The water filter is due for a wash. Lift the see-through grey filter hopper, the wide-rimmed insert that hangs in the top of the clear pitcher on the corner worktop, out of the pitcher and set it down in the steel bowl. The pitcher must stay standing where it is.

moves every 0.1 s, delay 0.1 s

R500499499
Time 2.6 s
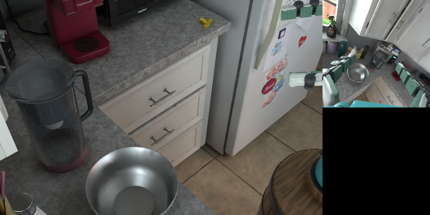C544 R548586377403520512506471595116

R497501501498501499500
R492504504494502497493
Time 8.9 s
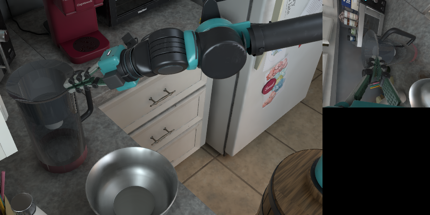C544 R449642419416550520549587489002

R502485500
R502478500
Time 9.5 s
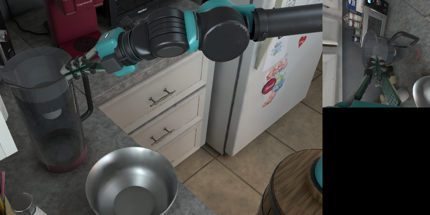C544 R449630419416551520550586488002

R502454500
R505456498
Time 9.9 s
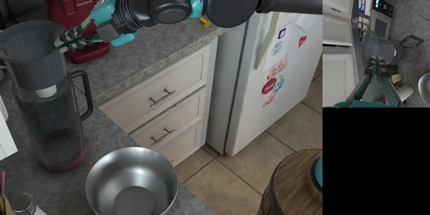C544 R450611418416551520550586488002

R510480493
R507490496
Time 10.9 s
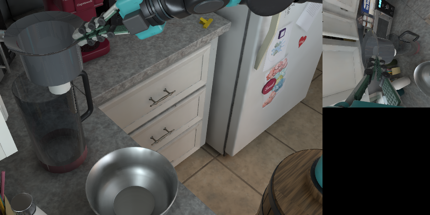C544 R465602407415550518548587490002

R544515473500494500500
R542521475500492500500
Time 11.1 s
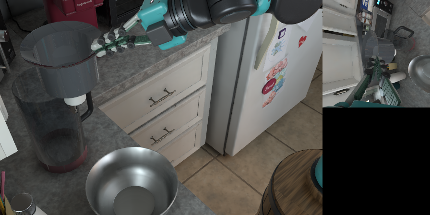C544 R474604401414549516549587492002

R539529477500492500500
R536536480500492500500
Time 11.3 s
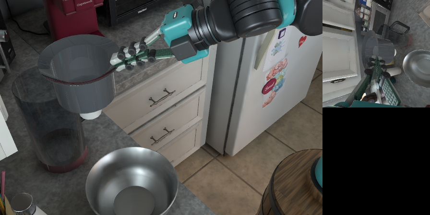C544 R483609395414549511549587494002

R530541483500492499500
R525545487500492499500
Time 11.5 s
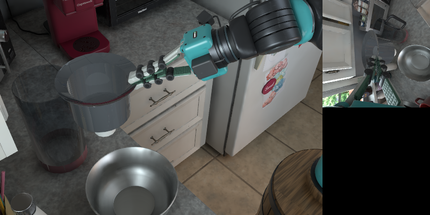C544 R491617391413549506549587497002

R520548490500493499500
R516550493500494500500
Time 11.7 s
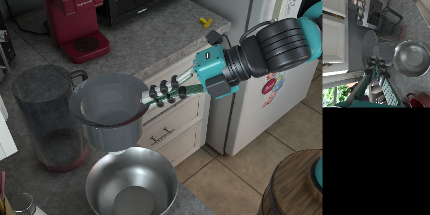C544 R496627388413549501549587500002

R512551495500495500500
R509552497500495499500
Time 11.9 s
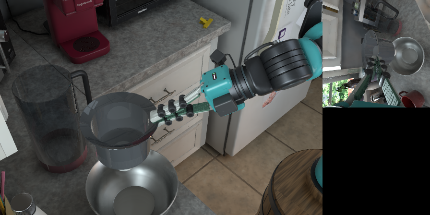C544 R499638386413549497549587502002

R506551497
R504547498
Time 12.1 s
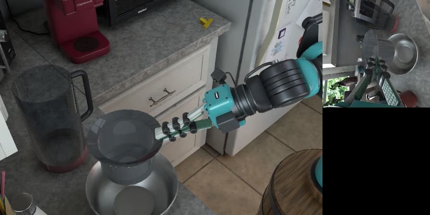C544 R501650385413549494549587504002

R503539499
R502529500
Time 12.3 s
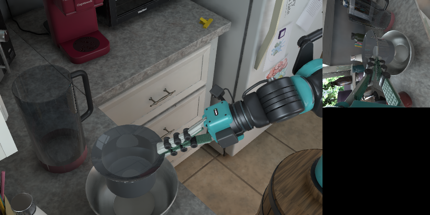C544 R502661385413549493549587504002

R501520500500499500500
R501513500
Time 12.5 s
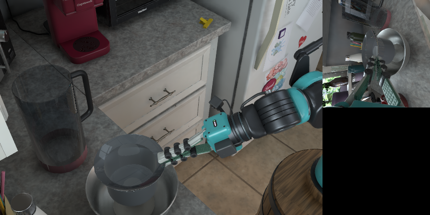C544 R502668385413549493549587505002

R501509500
R501507500
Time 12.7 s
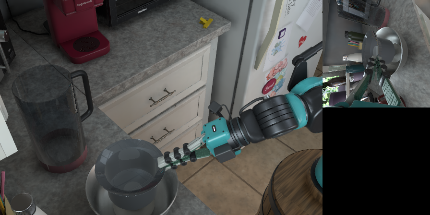C544 R502671385413549493549587505002

hold
hold
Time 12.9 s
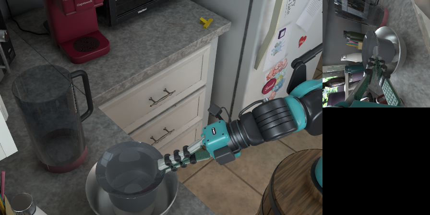C544 R502673385413549493549587505002

hold
hold
hold
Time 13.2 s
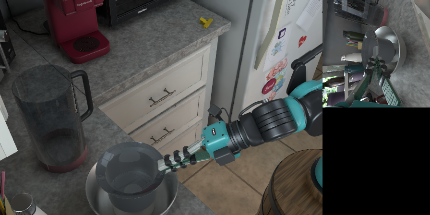C544 R502673385413549493549587505002

R500500500
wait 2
R500500500500500499516
hold
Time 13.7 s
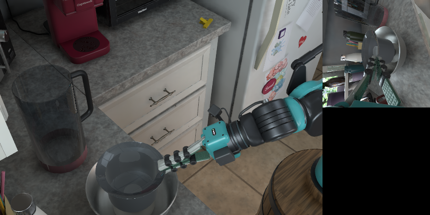C544 R502673385413549493549587505002

hold
hold
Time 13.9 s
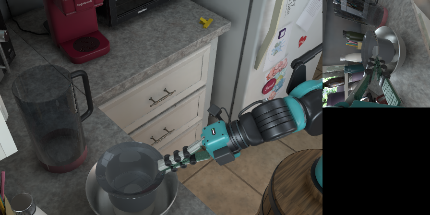C544 R502673385414550493550587505003

hold
hold
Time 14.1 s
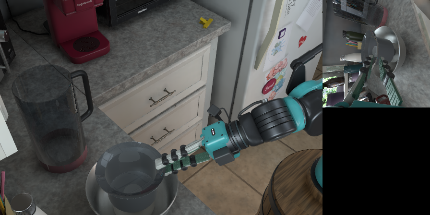C544 R502674385414550493550587505022

R505496501500500500517
R513491501
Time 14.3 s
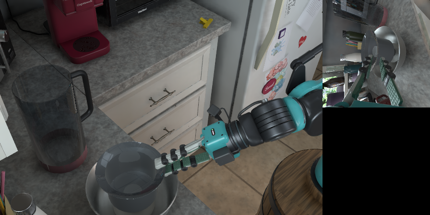C544 R502673385414550493550587505023

R524484502500500499534
R533476503500500496500
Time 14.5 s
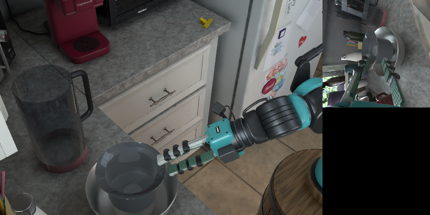C544 R506671385414550493550586505042

R537470503500500494523
R536467503501500493500
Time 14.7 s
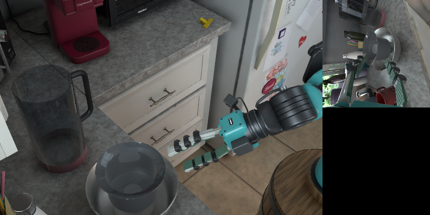C544 R514666386416554493553584505065

R531468503501500494500
R523474502500500495500
